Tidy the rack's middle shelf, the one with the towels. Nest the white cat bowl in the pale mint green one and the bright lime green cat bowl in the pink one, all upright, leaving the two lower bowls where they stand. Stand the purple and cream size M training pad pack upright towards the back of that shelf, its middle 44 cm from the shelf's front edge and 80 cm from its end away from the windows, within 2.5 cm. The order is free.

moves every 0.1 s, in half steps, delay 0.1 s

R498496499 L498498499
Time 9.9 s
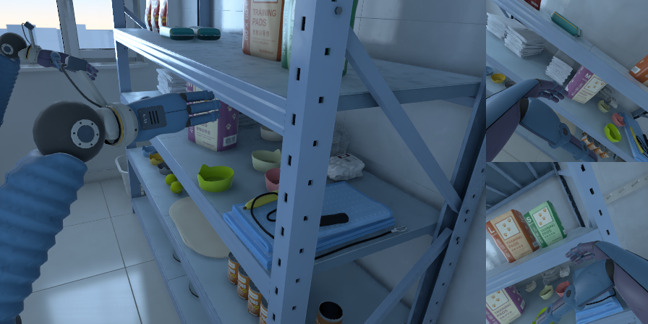C524 R473542414504524597598479501116t515473639i523611642m506611642r489611637e404623290 L361554568582534453457481412116t515527639i523389642m506389642r489389637e239635575

R498500499 L498500499
R498508499e497502491 L498506499e498510499
R498518499e498506484 L498516499e499520502
R498528499e499516483 L498528499e498530503
R498534499e502526487 L498534499e499538504
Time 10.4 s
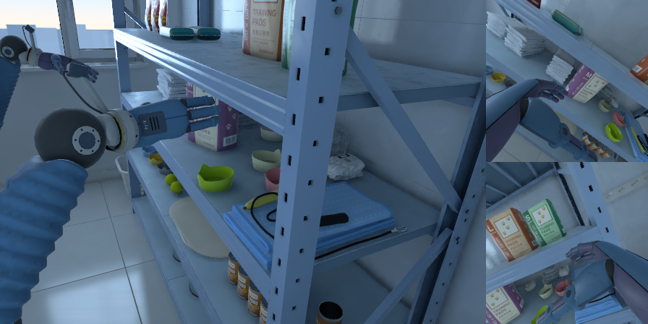C524 R473546415504525597598479501116t515473639i523611642m506611642r489611637e403624288 L361557568582534453457481412116t515527639i523389642m506389642r489389637e239637575

R498542499e499532487 L497542501e499544502
R498550499e496538488 L497550501e498552496
R497552501500500500500e495542489 L498552499500500500500e497554493
R497546501e498538492 L498546499e499548497
R498540499e500536493 L498540499e499542502
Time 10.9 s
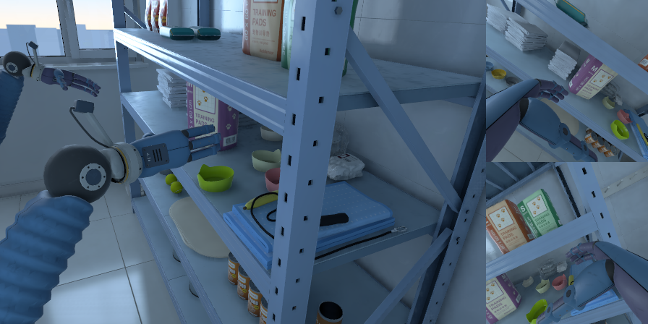C524 R474559415504525597598479501116t515473639i523611642m506611642r489611637e402633284 L361571568581534453457481412116t515527639i523389642m506389642r489389637e238650574

R498538499e502536494 L498540499e498540503
R498540499e502538494 L498540499e499542502
R498540499e501540496 L498540499e500544500
R498538499e502538497 L498538499e501542503
R498540499e502540497 L497540501e501542503
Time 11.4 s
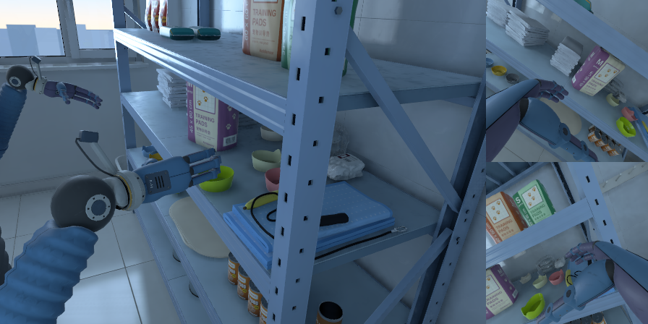C524 R474571415504525597598479501116t515473639i523611642m506611642r489611637e403643282 L361582568581534453457481412116t515527639i523389642m506389642r489389637e238661575

R498544499e502542497 L497542501e499544502
R498540499e503540495 L498540499499500502500e499542504
R498538499e502538497 L500544500e498540503
R497536501500500500500e505538496 L502548504499500502500e494542501
R497538501e504540498 L505556503498500503500e494546498
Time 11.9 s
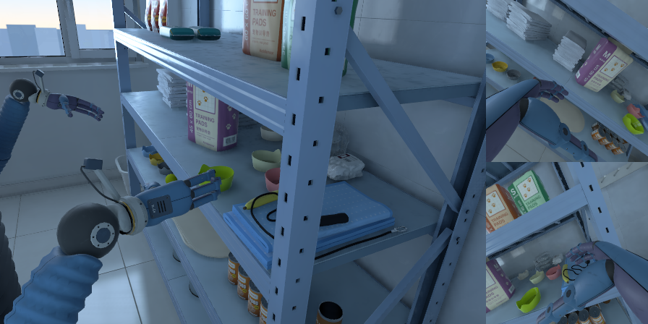C524 R474583415504525597598480501116t515473639i523611642m506611642r489611637e403653281 L361595568581534453457480412116t515527639i523389642m506389642r489389637e237672576

R497538498e502540497 L507562504497500505500e495546497
R497538498e502540497 L507566504497500505500e493548496
R497542501e504542498 L507570504497500505500e492550494
R498540499e504542498 L508572503498500506500e493550496
R498536499e504542498 L508570503498500506500e495548497
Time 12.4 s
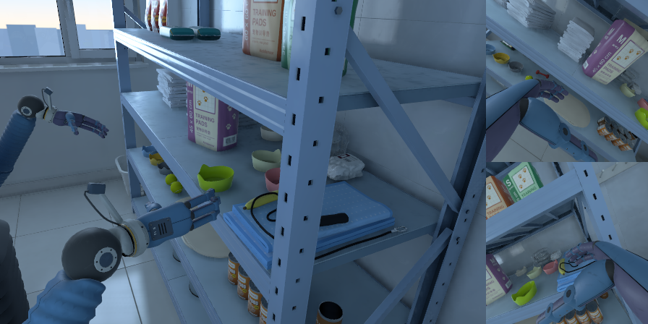C524 R474595415504525597598480501116t515473639i523611642m506611642r489611637e404664280 L364613569580537452458475412116t515527639i523389642m506389642r489389637e236684575

R498534499e506540499 L507568504497500505500e495546497
R496534499e507540497 L507568504497500505500e492546497
R496532499e507538497 L505568503497500505500e494544501
R497526498e512534496 L503558502498500506500e497540508
R497516498e509526497 L503542502e499530509
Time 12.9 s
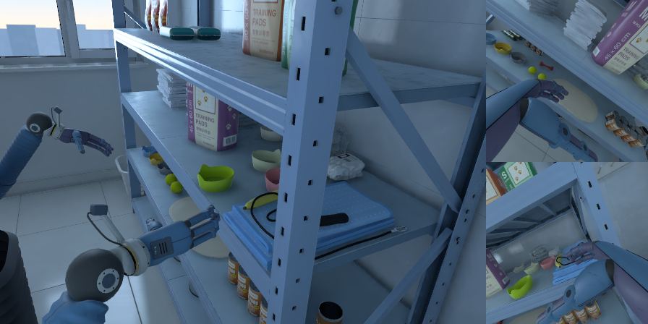C524 R474604415504525597598480501116t515473639i523611642m506611642r489611637e405674279 L366632570578540451460471413116t515527639i523389642m506389642r489389637e234697574

R497506498501500498500e506516499 L502522501499500502500e499516504
R497496498 L498506499e498506499
Le499502494
R497500501
hold
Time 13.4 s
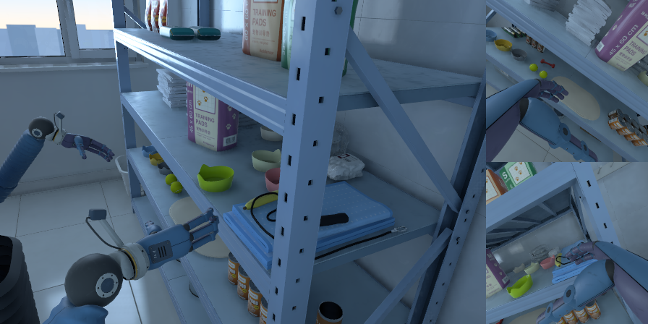C524 R473605414504524597598479501116t515473639i523611642m506611642r489611637e407677278 L366637570577540451460470413116t515527639i523389642m506389642r489389637e234701576

hold
E500496
E500476
E500447
E500420
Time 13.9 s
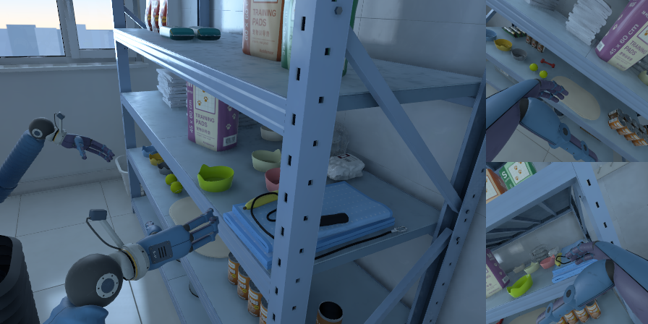C524 R473606415504524597598479501116t515473639i523611642m506611642r489611637e407677278 L366637570577541451460470413116t515527639i523389642m506389642r489389637e234701575

E500410
E500422
E500450
hold
hold
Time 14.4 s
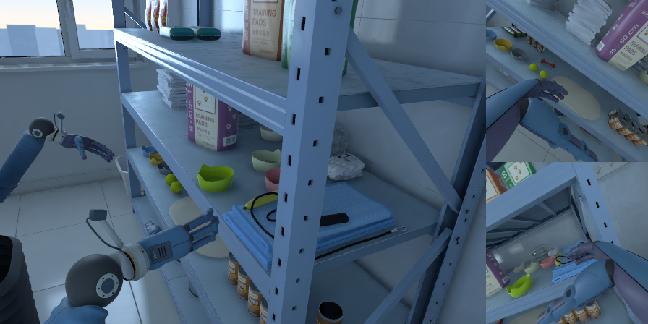C524 R473606415504524597598479501116t515473639i523611642m506611642r489611637e407677278 L366637570577541451460470413116t515527639i523389642m506389642r489389637e234701575

R498498499
hold
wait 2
R499498509497498498500t500502501i500498500m500498500r500498500
R498496521492498494500t500505502i500495500m500494500r500494500
R497494537485498490500t500508502i500491500m500491500r500491500
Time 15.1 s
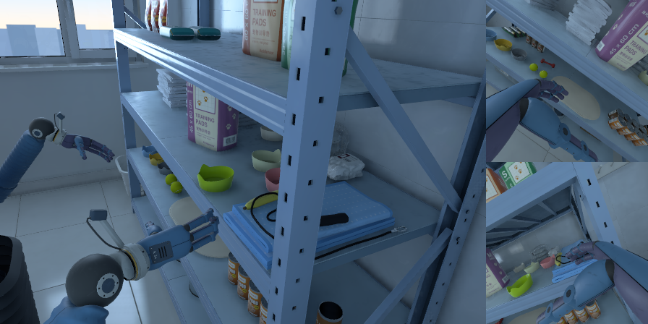C524 R473606415503525597598479502116t515473639i523610642m506611642r489611637e407676278 L366637570577541451460470413116t515527639i523389642m506389642r489389637e234701575

R497494551479496488500t500510502i500490500m500490500r500490500
R498494554479496488500t500510501i500489500m500490500r500490500e544400488
R500494548481496489500t500508503i500490500m500489500r500489500e543428504
R497494544482496491500t500510500i500489500m500489500r500489500e552480534
R498494547482498488500t500509500i500489500m500489500r500489500e563518564
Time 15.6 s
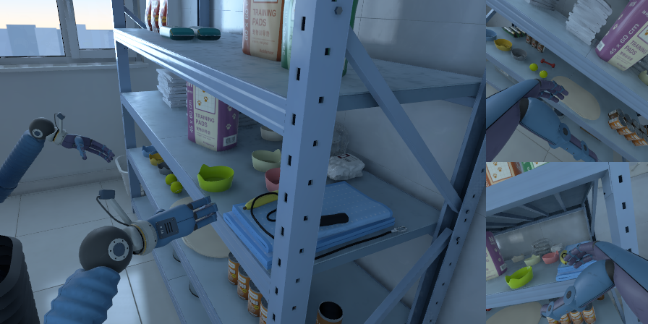C524 R473606427504541591595470509093t515487642i523595642m506595642r490596637e418657276 L366637570577541451460470413116t515527639i523389642m506389642r489389637e234701575

R498496557479496488500t500507499i500489500m500489500r500489500e577540590
R498492564477496487500t500506500i500489500m500489500r500489500e582530600
R496492572474494485500i500489500m500489500r500489500e581508599
R494492578472494484500t500508499i500495500m500495500r500495500
R495490583471494483500t500505500i500496500m500496500r500496500
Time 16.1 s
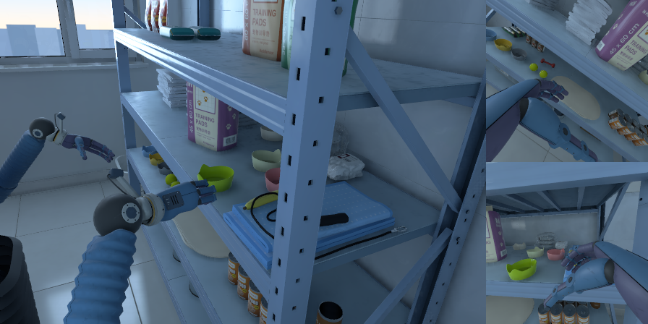C524 R474606442506558581591463520065t515497643i523577642m506578642r490578637e437661298 L366637570577541451460470413116t515527639i523389642m506389642r489389637e234701575

R496494589469494482500t500504501 L498498499
R497494594467494481500t500505501
R496494596467494481500t500505501
R495494598467494481500
R496494596468494479500t500504500
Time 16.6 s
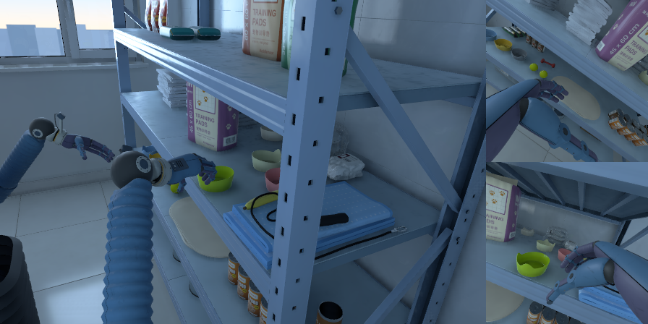C524 R474606466513578562582457537054t515505644i523574642m506574642r490574637e457653328 L366637571577541451460470413116t515527639i523389642m506389642r489389637e234701575

R496494593469494482500i500498499m500499499e540458618
R495494590469494482500t499499500i500501500m501500500e533456613
R496496582469494482500t499500500i500501500m500500501e525454600
R496496567475496483500m500501501
R497494548480496487500
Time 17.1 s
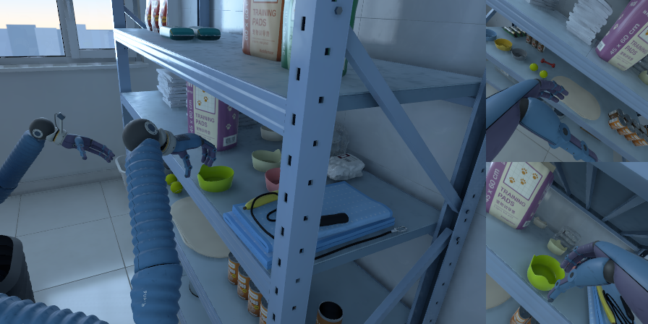C524 R473607490525590537572458555051t515507644i523574642m506574642r490574637e467640358 L366637571577541451460470413116t515527639i523389642m506389642r489389637e234701575

R497496529487498491500
R500496514493498496500
hold
hold
hold
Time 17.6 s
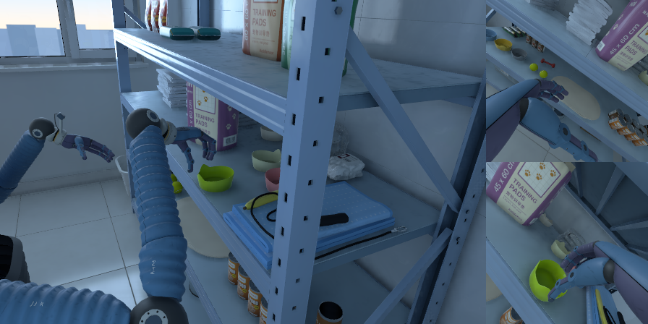C524 R474607498530591527568459561051t514508644i523574642m506574643r490574637e469634367 L366637571577541451460470413116t515527639i523389642m506389642r489389637e234701575

hold
hold
R499494494
hold
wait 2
R499506497t500501500i500498500m500497499r500498500
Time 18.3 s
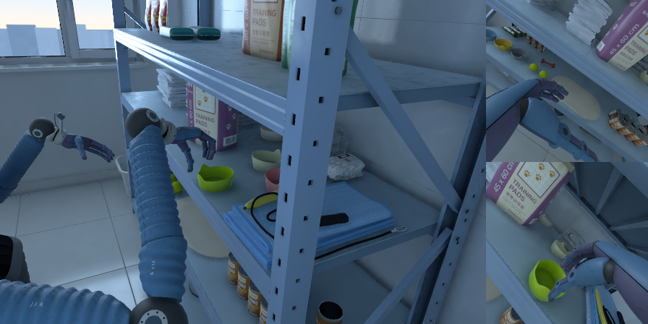C524 R474606497530591528568459561051t514508644i523574642m506574643r490574637e469633367 L366637571577540451460470413116t515527639i523389642m506389642r489389637e234701575

R499516497t500505500i500495500m500494499r500495500
R501532498t500508500i500492500m500491499r500492500
R503542499t500511500i500490500m500490500r500490500
R502546501t500511500i500489500m500489500r500489500
R502540501t500501500i500497500m500498500r500495500
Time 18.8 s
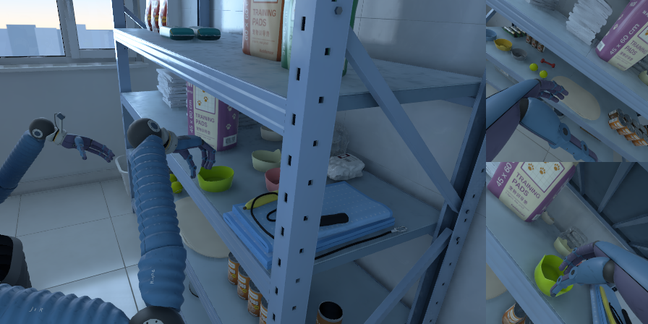C524 R474614497530591528568459561030t515519644i523564642m506564642r490565638e468637365 L366637571577541451460470413116t515527639i523389642m506389642r489389637e234701575

R502524501t500509500i499495498m500498499r500495500
R501512498t500502500i500499500m500499500r500499500
R499504497t500505500i500496501m500496501r500497500
Rm500496501
Rt501509500i500497499m500499500
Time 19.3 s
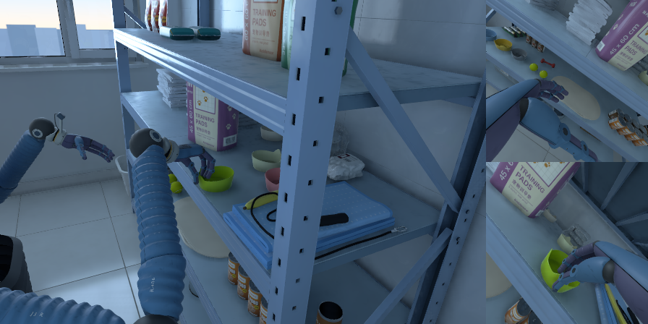C524 R474620498530591528568459561017t515526644i523558642m506558642r490558638e468641363 L366637571577540451460470413116t515527639i523389642m506389642r489389637e234701575

Rt501521499i499491496m500496498
Rt500499500i500498500m500498500r500498500
Rt499497499i500498501m500496500r500495500
Ri500503501m500497501r500495500
R499496497t500498499m500495500r500501500
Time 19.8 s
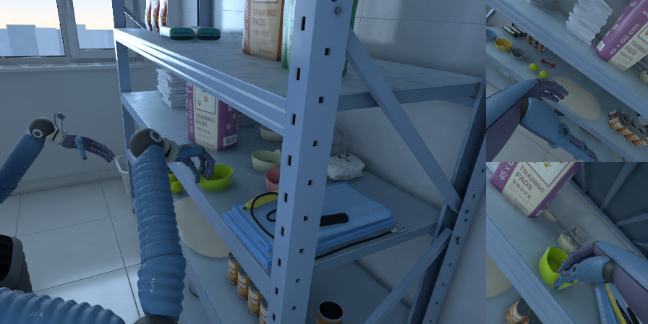C524 R474620498530591528568459561008t515531644i523554642m506554642r490555638e468641363 L366637571577540451460470413116t515527639i523389642m506389642r489389637e234701575

Rt500499500m500495500e499508509
Rm500495500
Rt500501500m500500499r500499500
Rt501509500i500497499m500499499
Rt501517499i499493498m500497498r500498499
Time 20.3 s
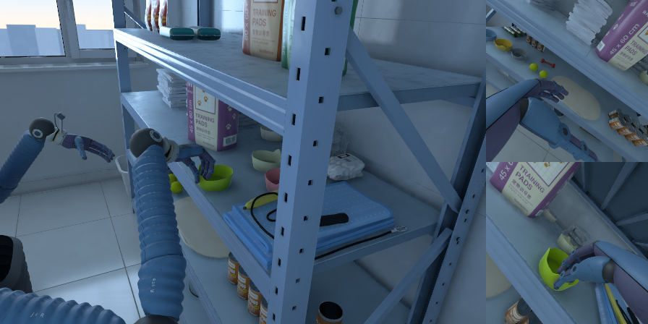C524 R475620498530591527568459561007t515531644i523557642m506550642r490556638e468642364 L366637571577540451460470413116t515527639i523389642m506389642r489389637e234701575

Rt501521497i499490496m500494497r500497499
Rt501517498m499492496
Rt501517498i499491497m499490496
Rt501517498i499491497r500498499
hold
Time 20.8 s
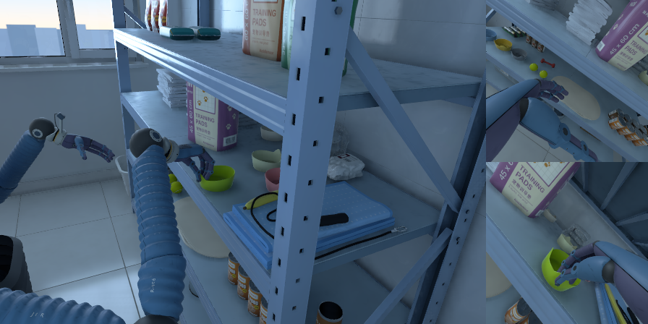C524 R475620498530591527568459561000t515537644i522553641m506550642r490553637e468642364 L366637571577540451460470413116t515527639i523389642m506389642r489389637e234701575

Rt501518497r500499500
hold
R499490497
R499480497501500498500
R507466497
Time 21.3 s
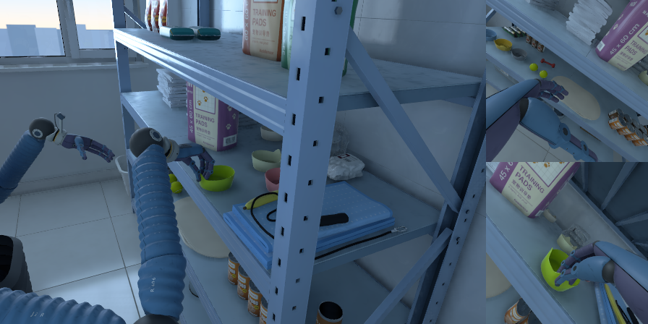C524 R475619498530591527568459561000t515537644i523552641m506550642r490552637e468642364 L366637571577541451460470413116t515527639i523389642m506389642r489389637e234701575

R517456497502502497500
R537454495503502492500
R554456495504502491500
R572462493504502491500
R584470493505502489500e498502492
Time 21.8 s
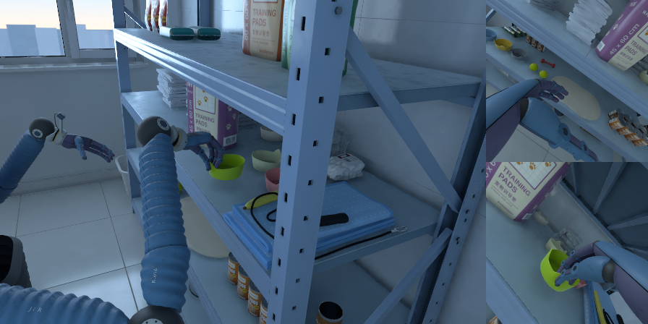C524 R484608498535589529566454559000t515537644i523552641m506550642r490552637e469636364 L366637571577540451460470413116t515527639i523389642m506389642r489389637e234701575

R591478493504502491500
R593482494503502495500r500498499
R595484494503504499500
R593484494501504503500
R587482495501504506500
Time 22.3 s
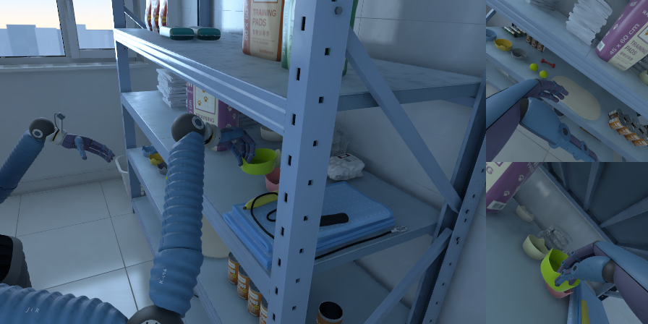C524 R509604497539587529566451557000t515537644i523552641m506549642r490551636e468634362 L366637571577541451460470413116t515527639i523389642m506389642r489389637e234701575

R580482495501504506500e503492521
R568484495499502504500e503496521
R551486495
R531486497500502500500
R517490497
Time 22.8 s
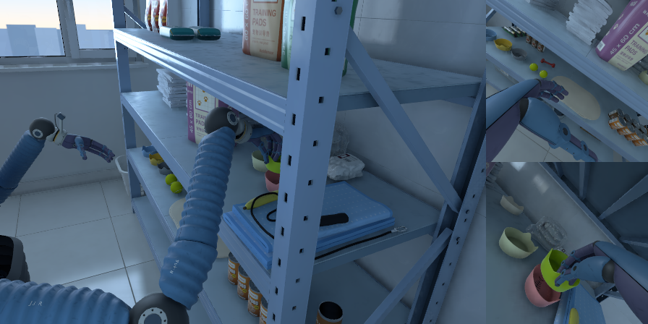C524 R528601496536589528569455556000t515537644i523552641m506549642r490551636e469631366 L366637571577541451460470413116t515527639i523389642m506389642r489389637e234701575

R507494497
hold
hold
hold
R498502496
R498510496500500500500
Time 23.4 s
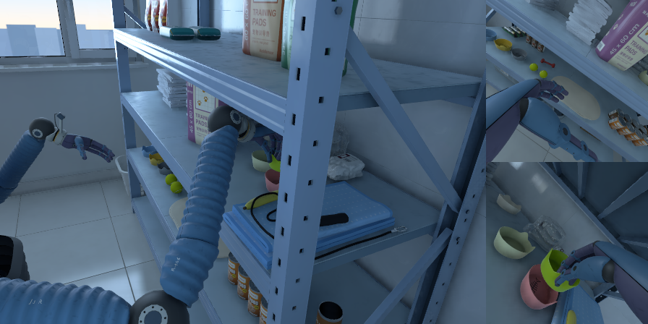C524 R529600496536589528570454555000t515537644i523552641m506549642r490551636e469630367 L366637571577540451460470413116t515527639i523389642m506389642r489389637e234701575

R498524496499500502500t500519497r500499500
R497534498497500501500
R497540498497500501500
R497542498
R499536497
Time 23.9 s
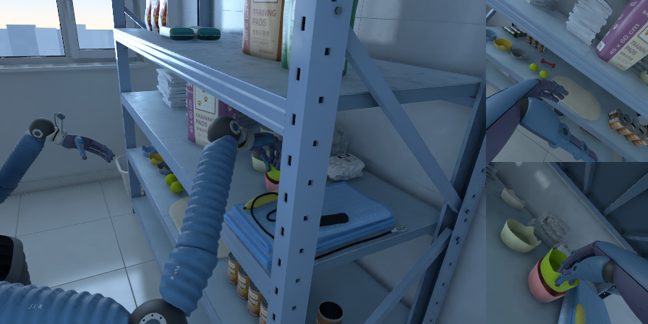C524 R529609496535590526570456556000t515537644i523552641m506549642r489551637e469634365 L366637571577540451460470413116t515527639i523389642m506389642r489389637e234701575

R499528497
R497516498
R497508498
R499500497
hold
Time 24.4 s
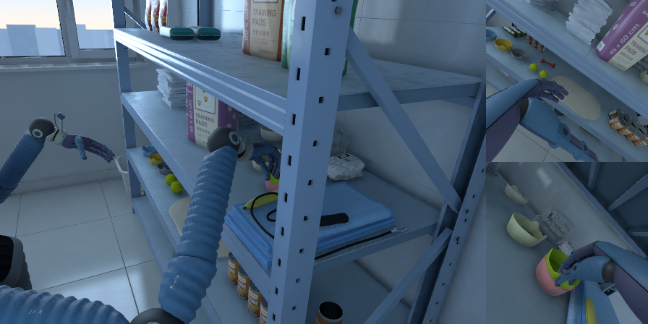C524 R528616496535590526570456556000t515537644i523552641m506549642r490551637e468637363 L366637571577540451460470413116t515527639i523389642m506389642r489389637e234701575

hold
Rt500514498i499494498m500494497
Rt500505499i500498499m500498499
Rt500499500i500501500m500501500r500501500
hold
Rt500500501i500501500m500501500r500502500
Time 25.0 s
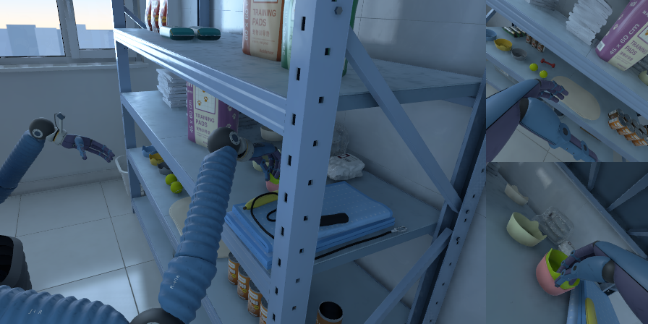C524 R529616496535590526570456556002t515535644i523553641m506551643r489552637e468637363 L366637571577540451460470413116t515527639i523389642m506389642r489389637e234701575

Rt500500501i500501500m500501500r500502500
Rt500497501i500503500m500503500r500504500
Rt500496500i500504500r500502500
Rt500497500i500502500
Rt500497499i500501500m500503499
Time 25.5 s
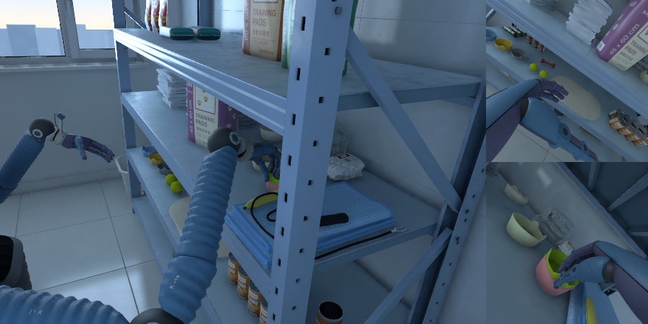C524 R529616496535590526570456556009t515531645i523557641m506554643r489555637e468637363 L366637571577540451460470413116t515527639i523389642m506389642r489389637e234701575

Rt500497500i500500501r500501500
Ri500499501m500501500
hold
Rt500499500i500498500
Ri500499500
Rt500497500i500502500m500503500r500502501 Lt500499501i500502500m500502500r500502500
R499488497t500496500i500503500m500504500r500503501 L509492497503502499500t500496502i500505500m500505500r500505500
R499478497i500503500 L524484497507502497500t500493502i500508500m500508500r500508500
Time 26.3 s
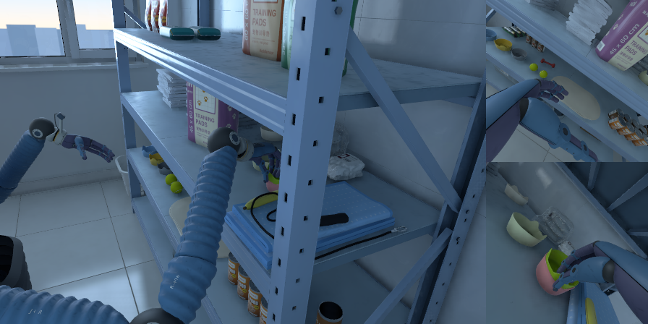C524 R529616496535590526570456556014t515527645i523556642m506556642r489557637e468637363 L366637571577540451460470413116t515527639i523389642m506389642r489389637e234701575

R498462496r500502500 L547474495513500494500t500490502i500510500m500510500r500510500
R496452492e502488516 L565466493517498492500t500490501i500511500m500511500r500511500
R488448478503502499500e501486503 L584460489522498493500t500491503i500511500m500511500r500511500
R480456465503506499500t500498500i500502500m500502500r500502500 L594456485524498492500t500490501i500511500m500511500r500511500
R473468453501506498500t500495500i500506500m500505500r500505500 L583460483522498493500t500489500i500511500m500511500r500511500
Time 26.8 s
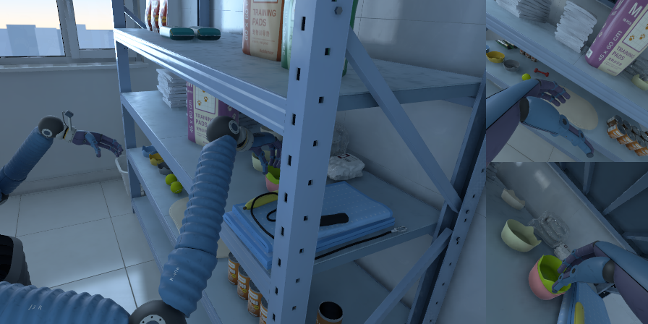C524 R528607495535590526570456555020t514524645i523559642m506559643r489560638e469634364 L381631570579543455459483411094t515514642i523405642m506405642r490404637e241689588

R470484451501506498500t500491500i500509500m500508500r500508500 L569466483518498495500t500489499i500511500m500511500r500511500e543420558
R470492451501508498500t500489500i500510500m500510500r500510500 L560470485514498497500t500498498i500511500m500511500r500511500e538418552
R471492450501508498500t500488499i500511500m500511500r500511500 L555472486514498497500t500497498i500511500m500511500r500511500e547434541
R470490451503506499500t500489499i500511500m500511500r500511500 L552474484513498499500t500494498i500511500m500511500r500511500e574482525
R470494451502506501500t501489499i500511500m500511500r500511500 L550478483513496499500t500493501i500511500m500511500r500511500e603528511
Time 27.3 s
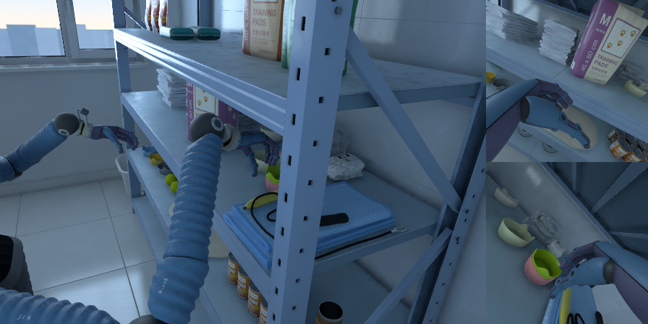C524 R520602483539589525573454550044t514512644i523571642m506571643r489571638e468633354 L400623567581547464460499408067t515504642i523422642m506422642r490422637e252667603

R472494452500506500500t501489499i500511500m500511500r500511500 L552478484513496499500t500491501i500511500m500511500r500511500e621552499
R467494442500508500500t500489498i500511500m500511500r500511500 L561476480514496500500t500491501i500506500m500507500r500506500e641558490
R458488429500510500500t500489498i500511500m500511500r500511500 L575470473518496502500t500489501i500505500m500505500r500505500e654534492
R452488417500512500500t500490501i500511500m500511500r500511500 L587466467519494503500t500489501i500504500m500504500r500504500
R448492412501514503500t500492501i500511500m500511500r500511500 L596468463521494504500t500489500
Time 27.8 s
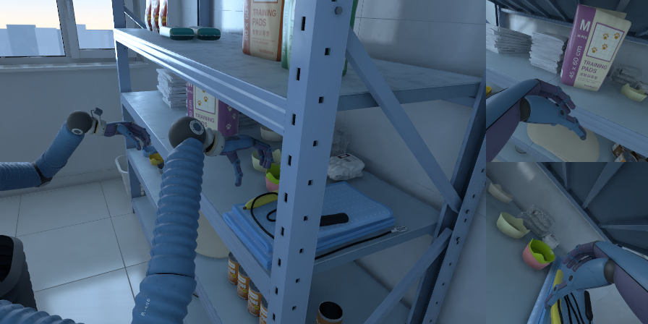C524 R512601468541588523576453544078t515495642i523589642m506588643r489589638e465633342 L416618563581551473463511408039t515490644i523436642m506436642r490435637e285675604

R446490411501512503500t500490499i500511499m500511499r500511500 L602470462523492505500t500497500
R450488416498510503500t500487496i500511499m500511499r500511500 L603474465523490508500t500489501i499507498m500504499
R455490427498510503500t500487496i500511500m500511500r500511499 L603476465523490508500t499499500i501500500m501500500e632464475
R463492444t500490496i500508500m500508500r500508499 L603478468522490510500t500495500i500501499m500501499e623460471
R473494461499504502500t500494498m500505500 L604482470524488511500t500501499i500496501m500498500e617458465
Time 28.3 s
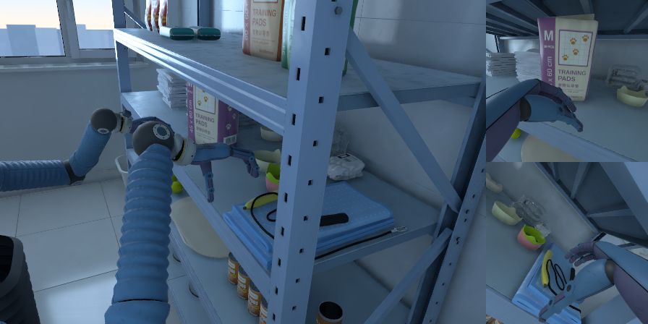C524 R499599446542589519581454536113t515479641i523607642m506606642r489607638e459631324 L443612554579561491468527409019t515477645i523443641m506441642r490439637e324668600

R483496475i500501500r500502500 L606486474523486513500e612456462
R489494488 L607488480522486514500t500501500e604454459
L607490487522486514500e596452456
L607490494522486514500e589450456
R497496501 L606492503522486517500e583448454
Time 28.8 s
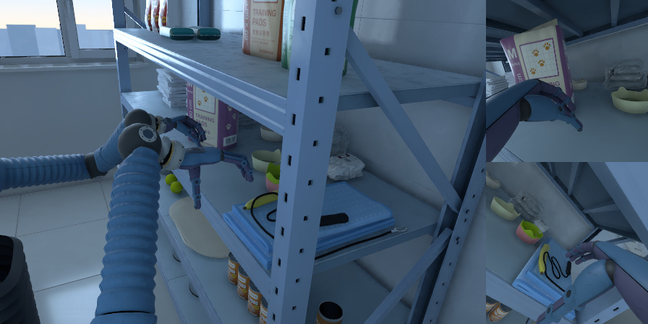C524 R495599439542589518582455534116t515472638i523611642m506611642r489612637e457630319 L472610549570570513474542413023t515478644i523439642m506439642r490439637e354654589

L605492512522484517500e578448451
L603490522521484516500e571446451
L599492535521484516500e564450451
L598494548519486515500e556452451
L591494558519486515500e551454452
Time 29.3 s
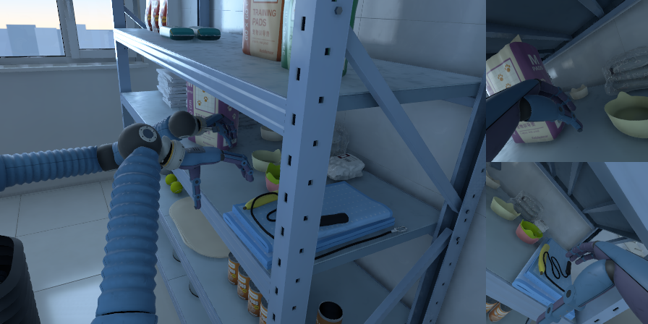C524 R495599439542589518582455534116t515472638i523611642m506611642r489612637e457630319 L500608554554576537478555420023t515478645i523439642m506439642r490439637e374639577

L583494570517488514500e547456454
L578498578514488514500e543462454
L572496584514490512500e540462454
L564494588512492511500e538464453
L556496593511492509500e536468452
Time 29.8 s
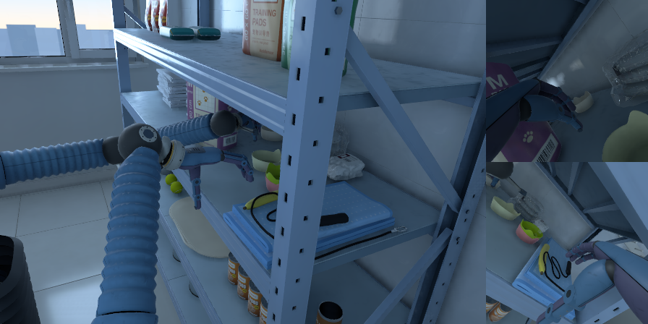C524 R495599439542589518582455534116t515472638i523611642m506611642r489612637e457630319 L522607573537575555479564426023t515478645i523439642m506439642r490439637e386625565

L550500591511494509500e536470449
L543500584510496507500
L532498574507496504500
L523500563505496503500
L519504551503498502500
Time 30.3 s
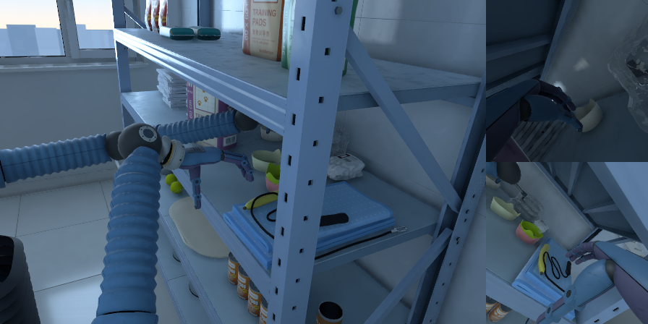C524 R495599439542589518582455534116t515472638i523611642m506611642r489612637e457630319 L535606595527572564477569431023t515478645i523439642m506439642r490439637e394616553

L513502545503500502500
L511500541
L508500534502500501500
L504500527502498501500
L502498518
